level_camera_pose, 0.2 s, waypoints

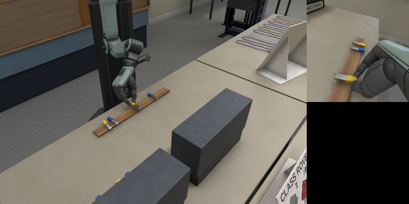R -108 717 950, 27 92 -30, -74 0 -67, 0, tips 19 41 148, 22 67 150, 8 53 82, -13 49 73. Base. Camera 754, 0 60 80, 100 0 0
R473679488527592470426500433000t500500500i500500500m500500500r500500500 B500500500

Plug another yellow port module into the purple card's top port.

R475673485t502517494i503483493m500500496r500501497
